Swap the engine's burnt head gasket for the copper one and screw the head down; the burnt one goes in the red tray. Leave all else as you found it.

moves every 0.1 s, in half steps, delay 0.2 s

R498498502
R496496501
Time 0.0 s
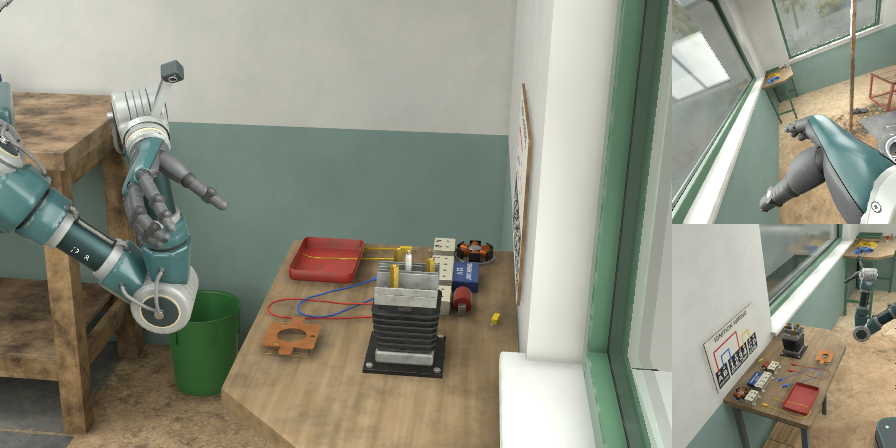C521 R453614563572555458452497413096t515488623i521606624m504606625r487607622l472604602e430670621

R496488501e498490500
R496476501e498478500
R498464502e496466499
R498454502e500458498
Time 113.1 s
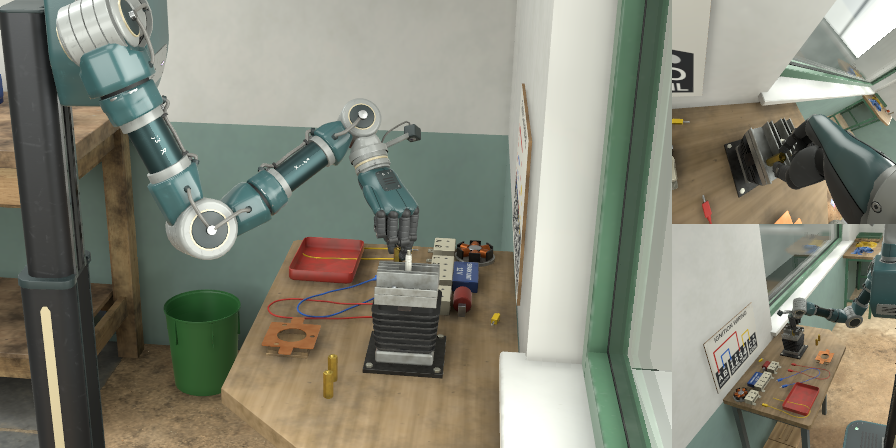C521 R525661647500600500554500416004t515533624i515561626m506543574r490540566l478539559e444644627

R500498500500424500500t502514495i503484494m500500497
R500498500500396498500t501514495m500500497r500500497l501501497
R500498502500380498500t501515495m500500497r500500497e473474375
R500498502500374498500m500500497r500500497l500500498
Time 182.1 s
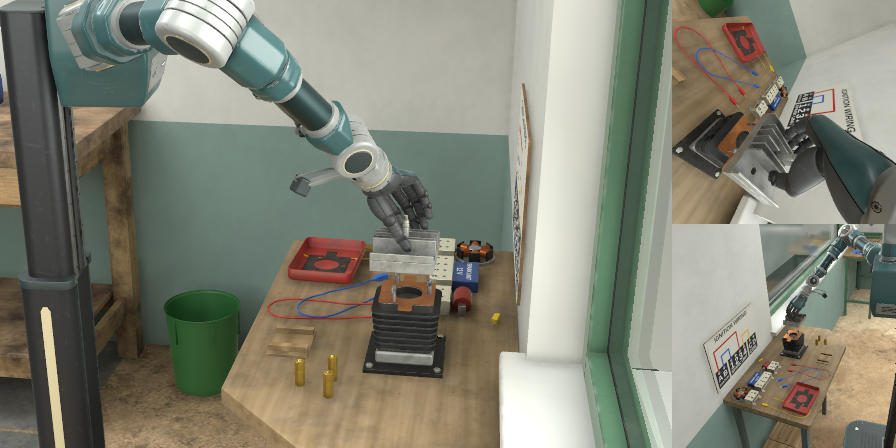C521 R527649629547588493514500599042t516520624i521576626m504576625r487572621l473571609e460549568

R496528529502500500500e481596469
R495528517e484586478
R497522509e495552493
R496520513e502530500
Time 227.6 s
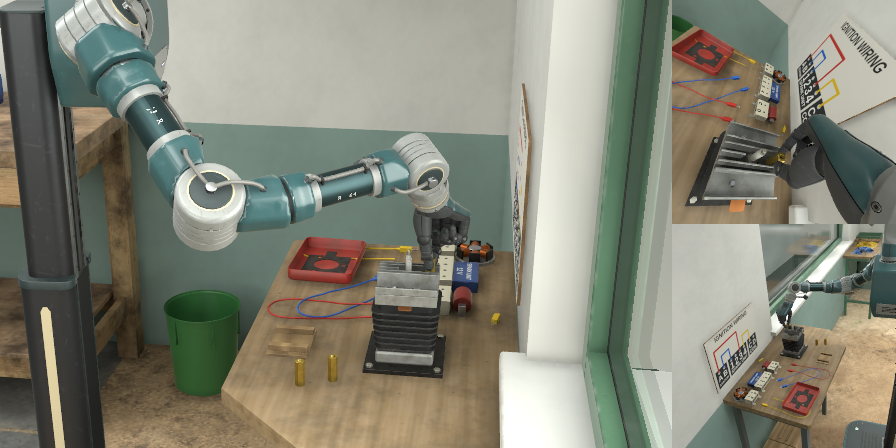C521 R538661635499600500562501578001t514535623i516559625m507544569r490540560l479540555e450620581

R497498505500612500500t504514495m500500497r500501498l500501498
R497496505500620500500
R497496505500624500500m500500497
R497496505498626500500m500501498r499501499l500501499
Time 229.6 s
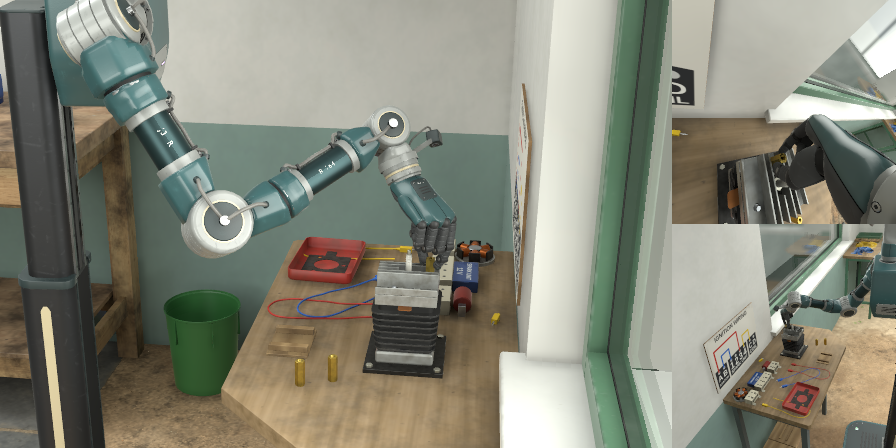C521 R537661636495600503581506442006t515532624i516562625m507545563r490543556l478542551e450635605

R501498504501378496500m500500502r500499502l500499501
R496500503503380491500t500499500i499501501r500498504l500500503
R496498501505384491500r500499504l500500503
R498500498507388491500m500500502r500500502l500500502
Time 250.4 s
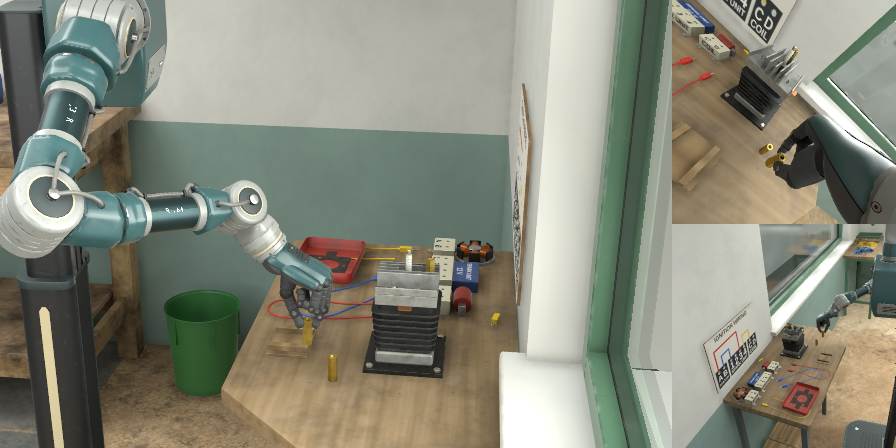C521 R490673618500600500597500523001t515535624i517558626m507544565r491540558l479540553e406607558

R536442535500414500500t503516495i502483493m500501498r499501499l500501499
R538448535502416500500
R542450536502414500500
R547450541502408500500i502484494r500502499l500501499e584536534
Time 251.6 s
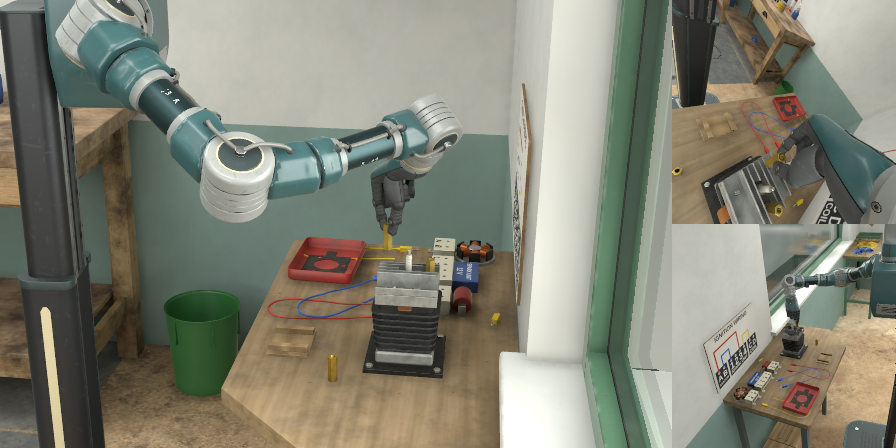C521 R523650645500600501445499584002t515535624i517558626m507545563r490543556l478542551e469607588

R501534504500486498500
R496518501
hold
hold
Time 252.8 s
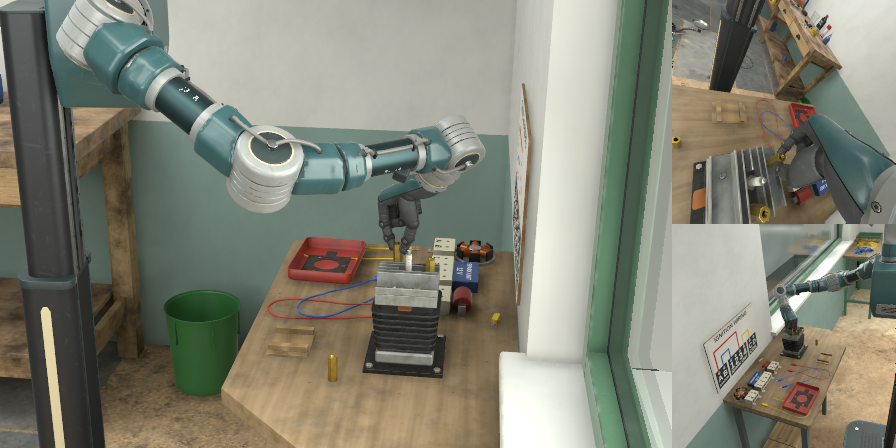C521 R525660647500600500433500574002t515535624i517558626m507545563r490543556l478542551e472609595

R500502500t504516495i502483493
hold
hold
R500500500500522500500
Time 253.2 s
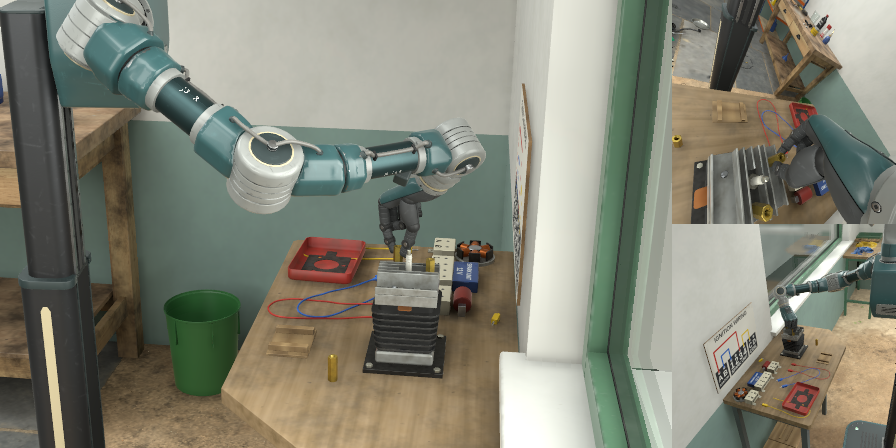C521 R525660647500600500433500574002t516534624i517557625m507545563r490543556l478542551e472609595

R500500498498550500500
R500500498498584498500e446516441
R500500498500610498500
R498500498500622500500
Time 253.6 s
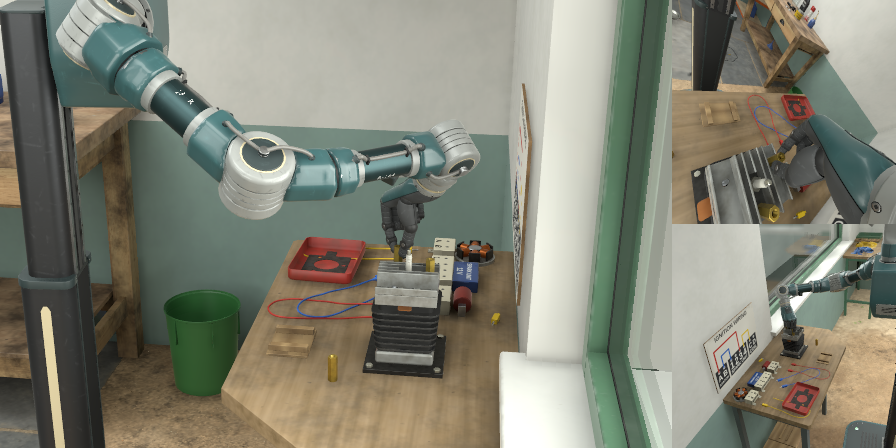C521 R525661647500600499459501591002t517534624i517558625m507545563r490543556l478542551e467611589

R498500500500622500500e419524446
R498500502500616500500e423540471
R496498503502610498500
R496498503500608498500e448542502
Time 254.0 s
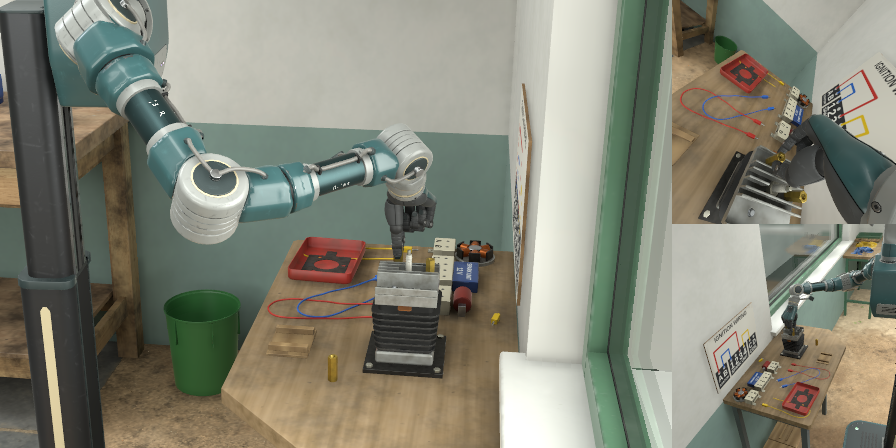C521 R525661646499600499549501587002t517534624i517558625m507545563r490543556l478542551e451616578

R496498503500608498500t501516494
R496498503500610498500
R497498505500618498500
R497498505500624500500
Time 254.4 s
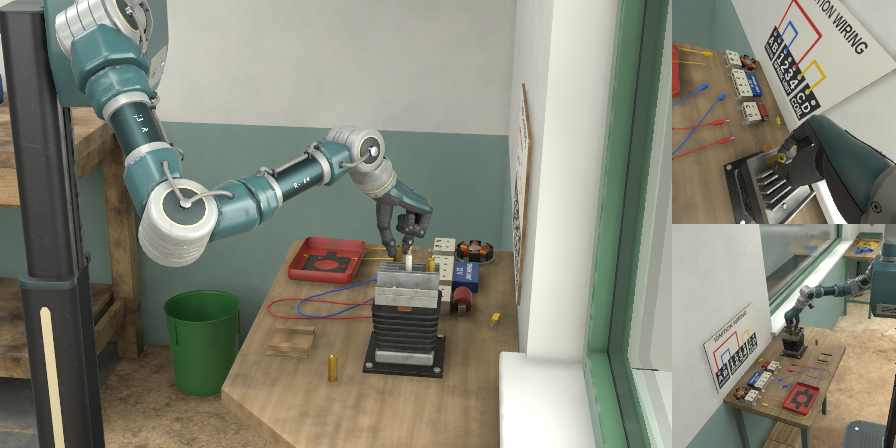C521 R525661646499600500592501538002t516534624i517558625m507545563r490543556l478542551e442626582

R497498505500626500500
R497498505498624500500
R497498505498616500500
R497498505498596500500
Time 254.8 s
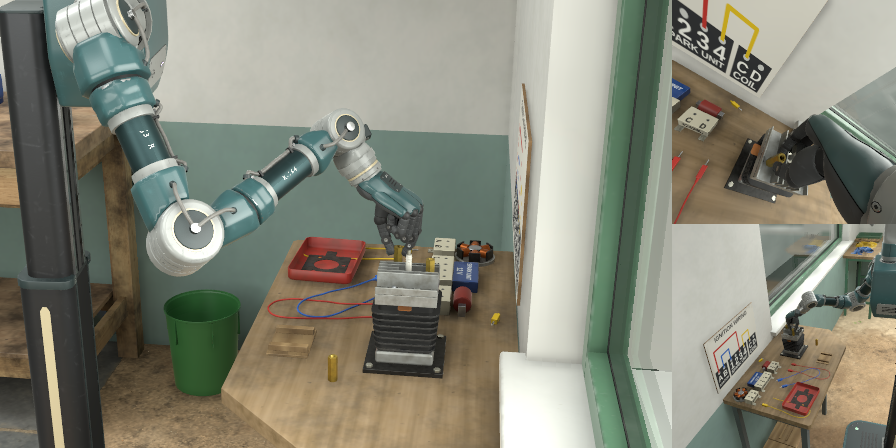C521 R525661646500600501589501454002t515534624i517557625m507545563r490543556l478542551e444638603

R497498505498556500500
Rt505516495
hold
hold
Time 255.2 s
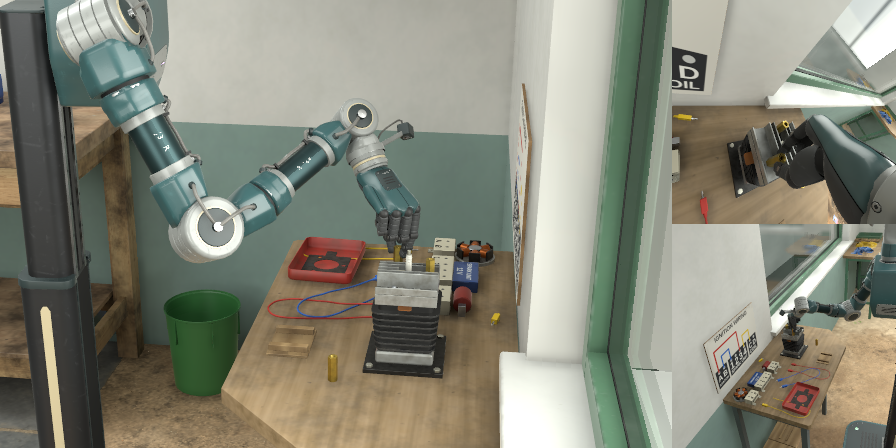C521 R525660647500600501560500420002t514534624i517558625m507545563r490543556l478542551e448640617

R497498505500492502500t503511496i501489496
R499496504500478500500t500503499i500497499
R499496504500440500500t499499500i500501500e484490436
R500498502498404500500t500498500
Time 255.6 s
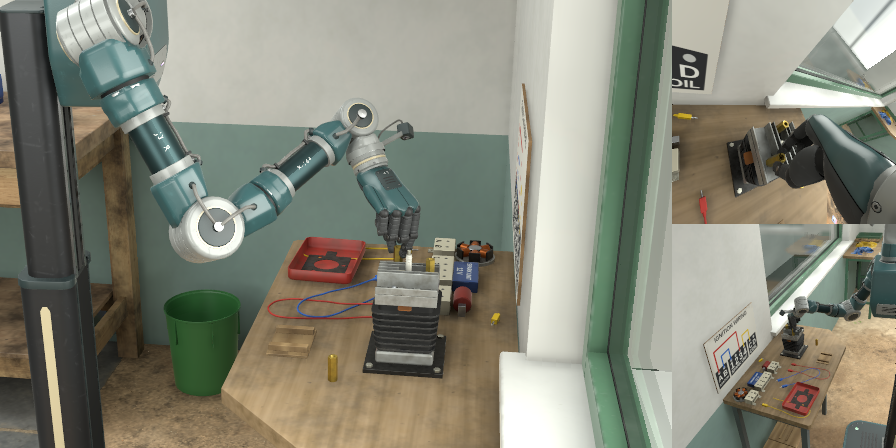C521 R525660647500600501565501424003t515534624i516558625m507545563r490543556l478542551e448640615

R498498500498384500500t500498500i500501500
R498498500500378500500t500498500i500501500e474452381
R500498502502376500500t499497500i500502500
R500498502502378500500t499498500i500502499
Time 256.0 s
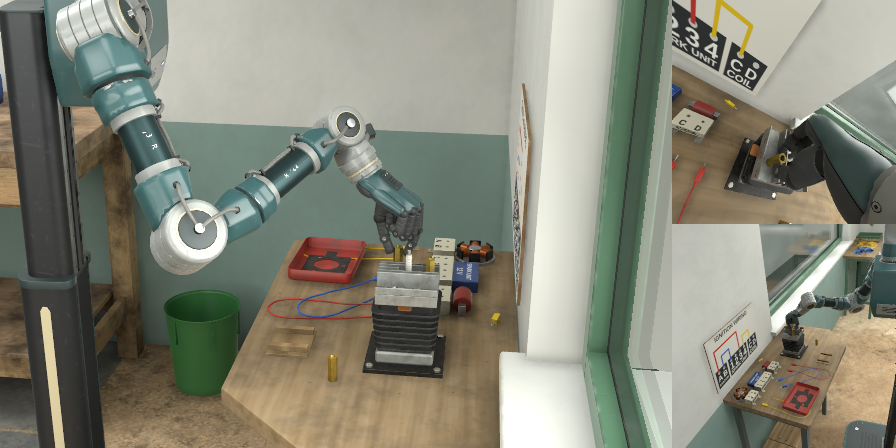C521 R525660647499600499600501500007t515531624i516561626m507545563r490543556l478542551e443634594

R500500502502384500500t500499500m500499503r500499502l500499502
R500498502502390500500i499502500m500499506r500499504l500499503
R500498502502394500500m500500507r500497505l501497504e542438467
R500498502502394500500m500498505r500499506l501499505e557432479
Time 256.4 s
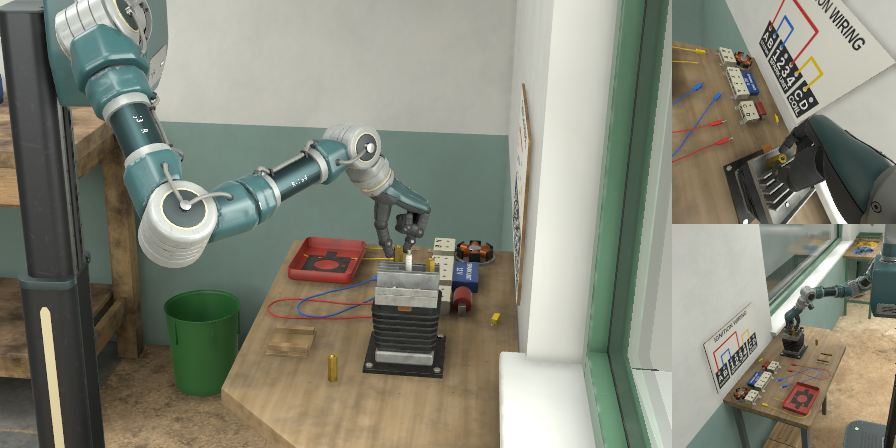C521 R525661647499600499576501566010t515529624i516563625m507544566r490542558l478541552e445621579

R500498500502392500500m500499504
R500498500502388500500m499499503r500501503l500500503
R499498504502384502500r500500502
R499498504500382500500m500501502l500500502
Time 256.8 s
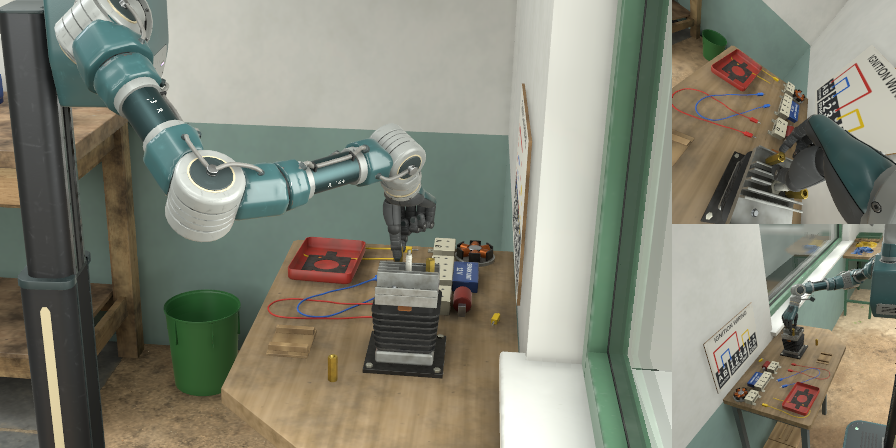C521 R525661646500600499509501600009t515529624i516564625m507542572r490541564l479539558e457612579

R497498505500388500500r500499501
R497498505500408500500
R496498503498436502500r500500501
R496498501498468500500
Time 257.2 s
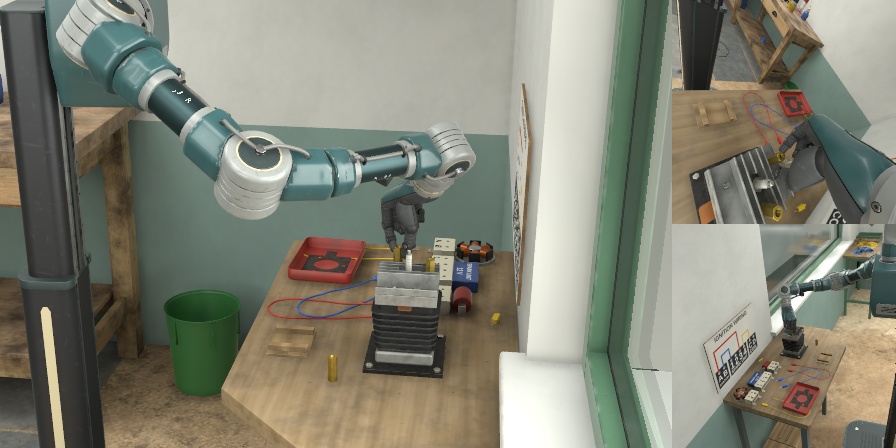C521 R525661647501600501434500575010t515529624i516564625m507543574r490540566l478539559e471608593

R498498500498490500500
hold
hold
R498500502500502500500t500504500i500496500
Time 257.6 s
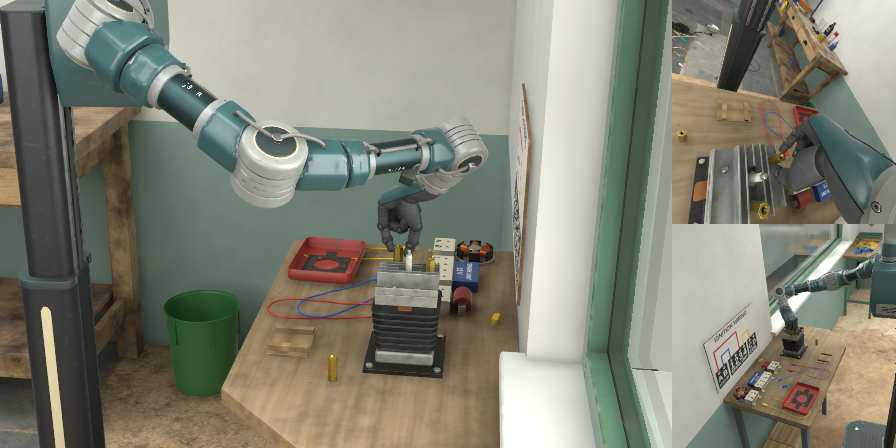C521 R525660647500600500428500569010t515529624i516564625m507543574r490540566l478539560e474607596

R498500500500504500500t500505500i500495500
R498500500500506500500t500505500i500495500
R496498501500510500500t500501500i500499500e496496490
R498498500498530500500t501503499i501494498r500500499
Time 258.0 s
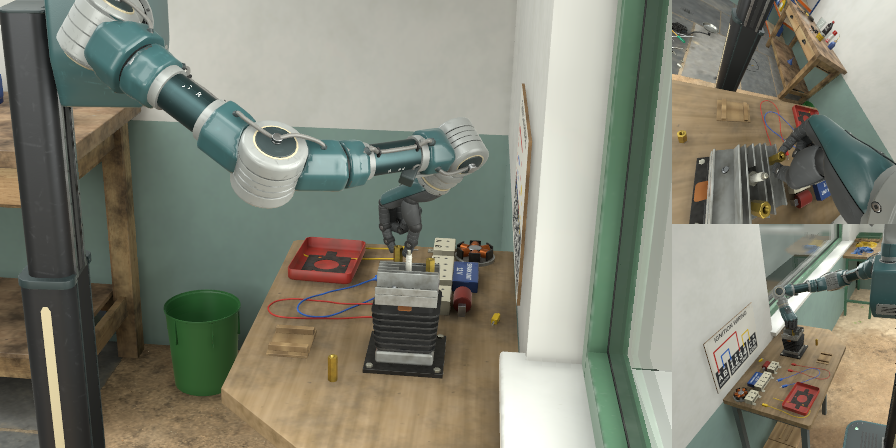C521 R525661647500600500429500571004t515534624i515561626m507543574r490540566l478539560e474607596

R498498500498554500500t501510497i502489496m500500497r500500497l501500498
R498500500500586498500t502515494i503483493
R498500500500610498500m500500497r500500497l501500497
R498498500500618500500t502515495i503484494m500500497r500500497
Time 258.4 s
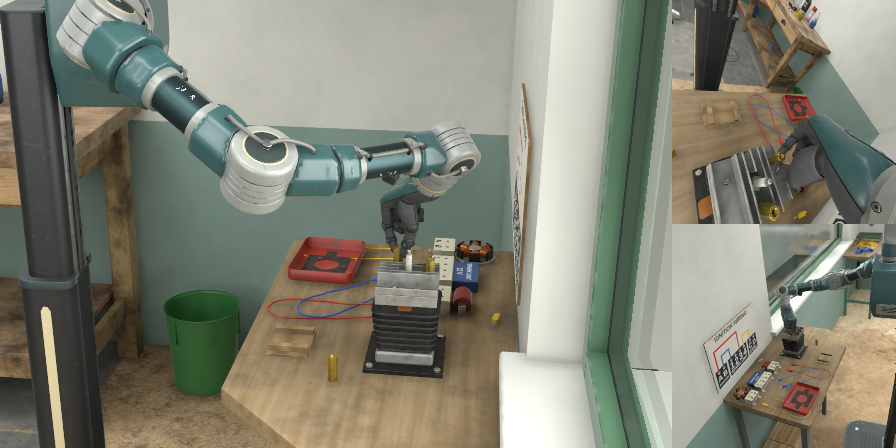C521 R525661647500600499459501591001t515535624i516559625m507544571r490540564l479539558e467609588

R498498500502614500500m500500497r500500497l500500498
R498498502502608498500m500500497r500500497l500500498e431524462
R496498503500606498500i501484494m500500497r500500497l500500498e430554493
R498498502500608500500e439562513
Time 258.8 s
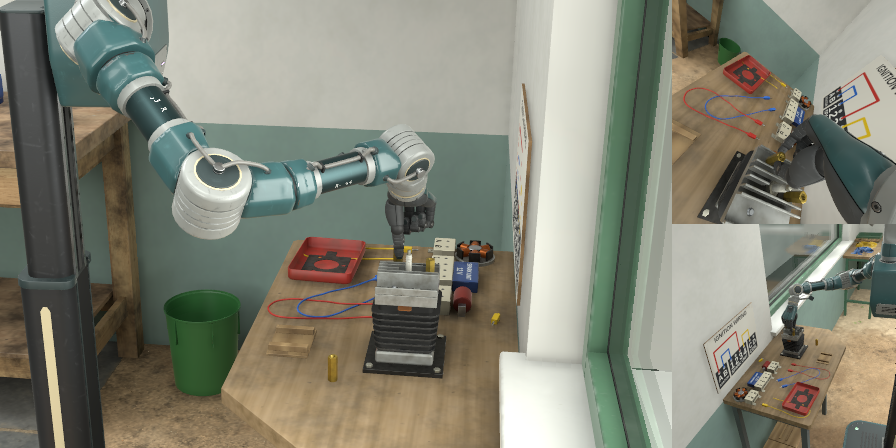C521 R525661646499600499537501593001t514536624i518559625m507544568r490540560l479540555e452613577

R498498502500610500500t503515495m500500497r500501498l500501498
R498496502500610498500
R499498504500616498500
R497498505500622498500m500501498r499501498l500501498
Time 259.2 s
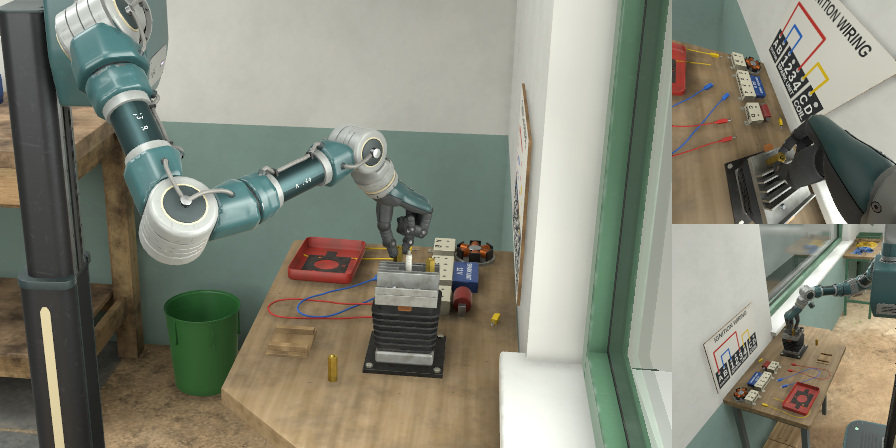C521 R525661646499600500594501533001t515535624i516559625m507544564r491541558l479540553e443625581

R497496505500626500500
R497498505498628500500
R497498505498626500500r500502499
R497498505498614500500
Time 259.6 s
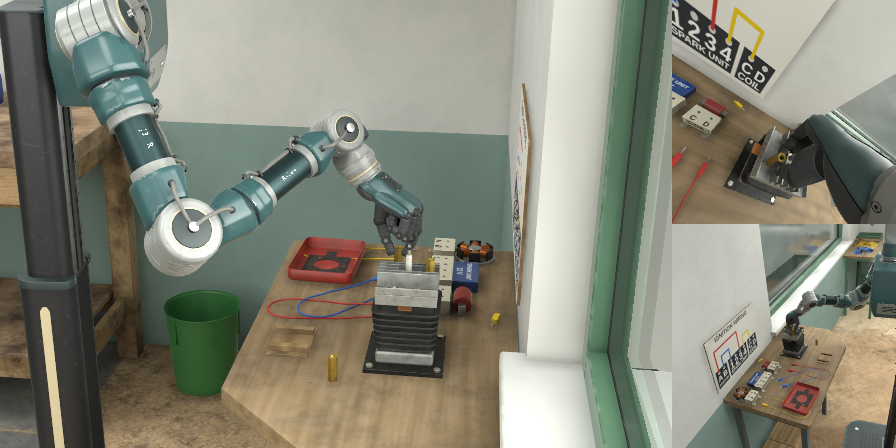C521 R525661646500600501590501457002t514535624i516558625m507545563r490542556l478541551e444637602

R497498505498572500500
R497496505498530502500t505516494i503486495
hold
hold
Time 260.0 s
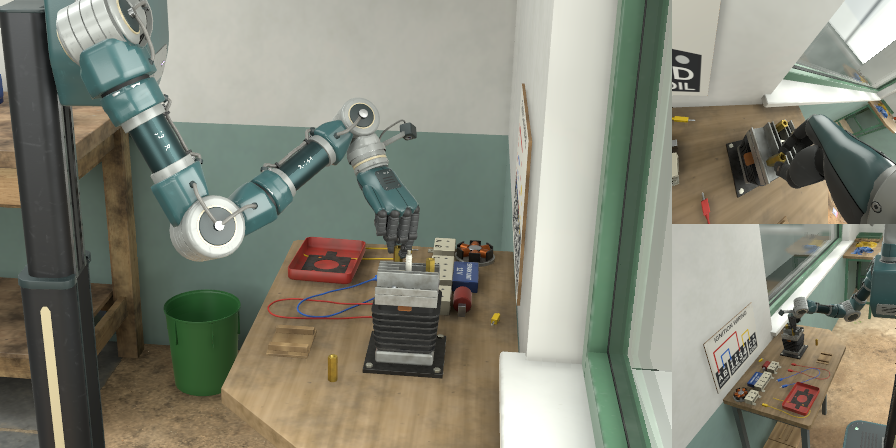C521 R524661647500600501555500417002t514535624i516559625m507545563r490543555l478541551e449640618

R499498504498492500500t503512496i501488496
R501498504500478500500t501504499i500496499
R501498504500440500500t500499500i499500500e486492435
R500498502500402500500t500498500i500501500
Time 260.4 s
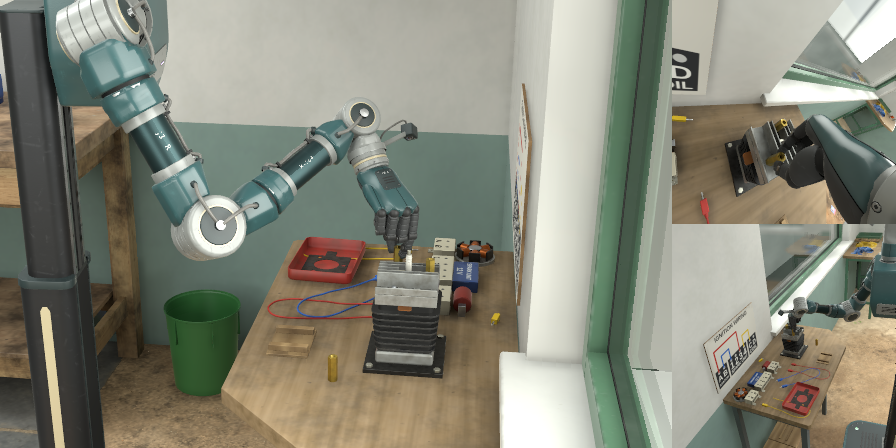C521 R524660647500600500560500420002t515535624i516559625m507545563r490543555l478541551e448640617

R500498500500382500500t500498500i500501500
R498498500500378500500t499498500i500502500
R498498502500378498500e482442385
R500500502500378500500
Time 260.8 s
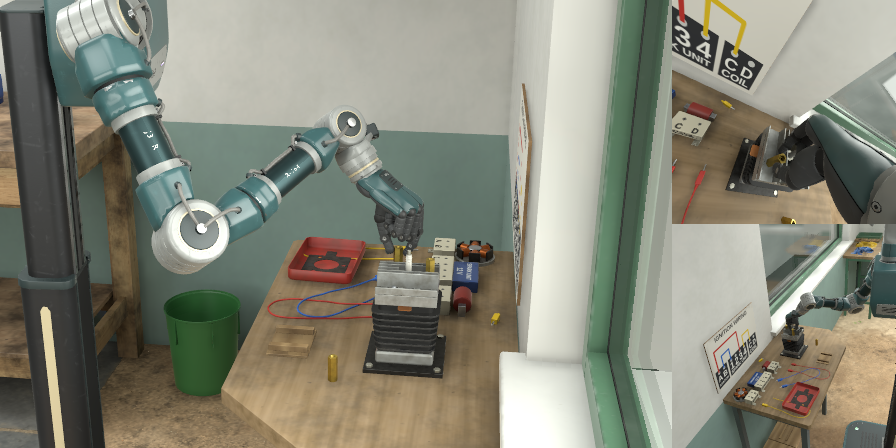C521 R525660647499600500599501483007t515531624i516561626m507545563r490543555l478541551e443635595

R500500502502384500500t500499500m500500502r500499502l501498502
R500498502502390500500t501499500i499501500m500499506r500498506l501498505
R498498502502392500500t501499500m500499504r500498506e537436462
R498498502502394500500m500498504l500500503e555428473
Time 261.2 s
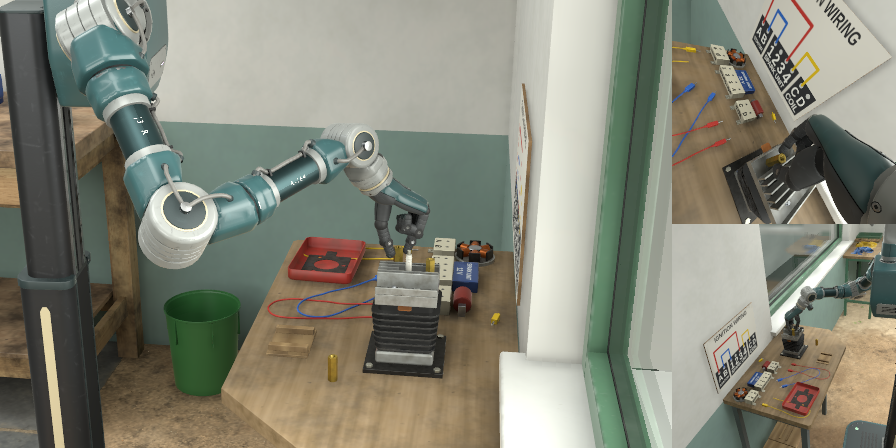C521 R525661647500600499573501568008t514530624i516563626m507544566r490541560l479539554e444622579

R500498500502394502500m500498504r500500503l500500503
R500498500502392502500r500500502
R499500504502388502500r500500502
R499500504500384500500m499500502r500500502l500500502
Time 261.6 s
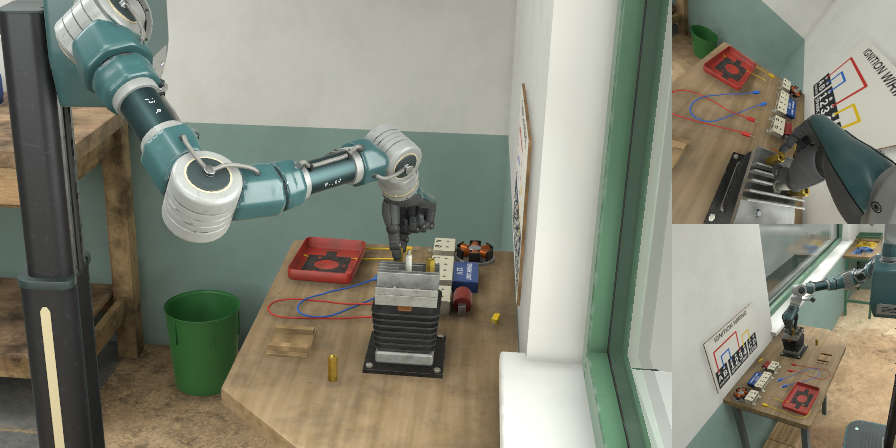C521 R525661646500600499507501600008t515530624i515564626m507542571r490541563l479539558e456612578

R497498505500386500500m499501502
R496496503500406500500
R496498503500434500500m500501501r500499501
R496500501498466500500m500501501
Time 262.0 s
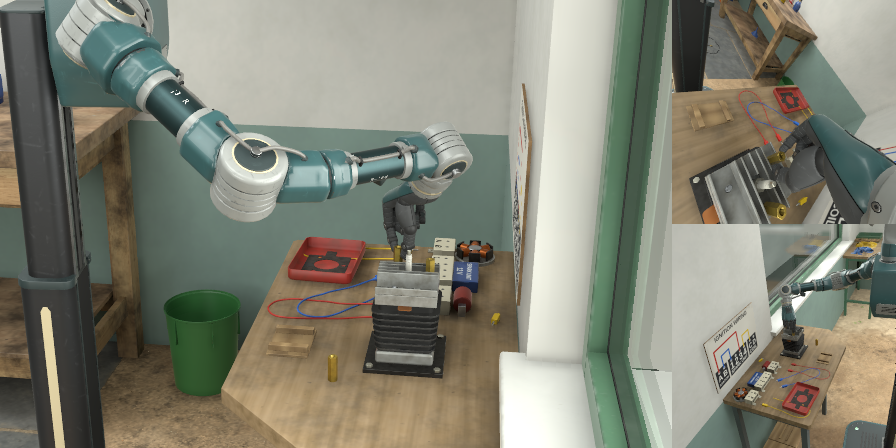C521 R525661647501600500444500583008t515530624i515564626m506542572r490541565l478539559e470608591

Rm500501501
Rm500501501
hold
R498498502500500500500
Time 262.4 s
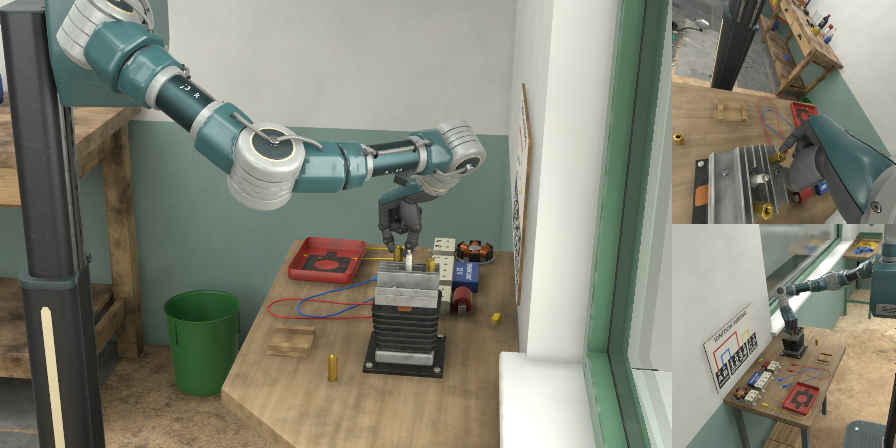C521 R525661646500600500432500574009t515530624i515564626m506543574r490540566l478539559e473607594

Ri500498500
R498498502500502500500t500504501i500494500
R496500503
R496500503500504500500t500505500i500498499
R498500502500508500500t500503499i501495499
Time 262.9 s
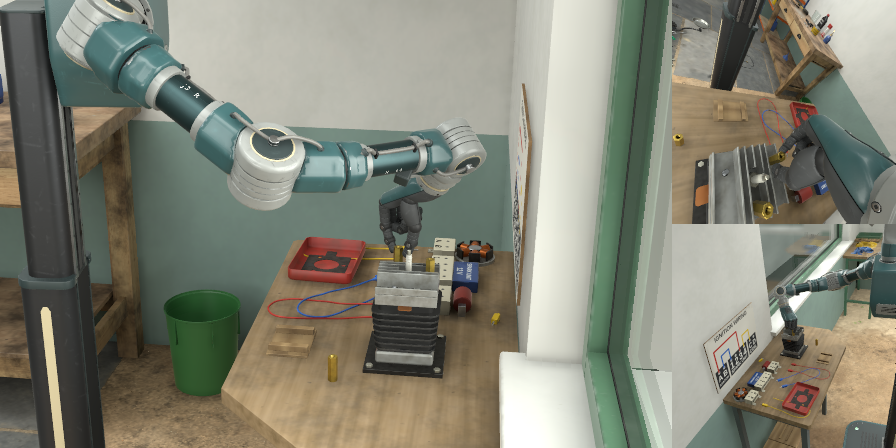C521 R525661647500600500433500574005t515533625i515561626m506543574r490540566l478539559e473607594

R498500502500524500500t500503499i500497499e489500483
R498500502500546500500t500504499i500495499
R498500500500576500500t501511497i502490497m500500498r500500498l501500498
R498500500500604500500t502517495i503484494m500500497r500500497
